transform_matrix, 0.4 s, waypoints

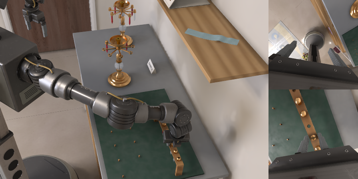R 322 -759 107, 26 22 -94, 63 -78 -1, 33. L 368 120 364, 0 0 -100, 0 -100 0, 110. Base. Camera -570 -1138 1312, 61 41 -68, 57 -82 1
right matrix: 0.734 0.626 0.264 0.322 0.586 -0.780 0.221 -0.759 0.344 -0.007 -0.939 0.107; gripper: 0.033
left matrix: 1.000 0.001 0.000 0.368 0.001 -1.000 -0.001 0.120 0.000 0.001 -1.000 0.364; gripper: 0.110
base: 0.000 0.000 0.000

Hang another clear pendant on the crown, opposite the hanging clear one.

right matrix: 0.734 0.626 0.265 0.323 0.586 -0.780 0.220 -0.759 0.344 -0.006 -0.939 0.108; gripper: 0.000
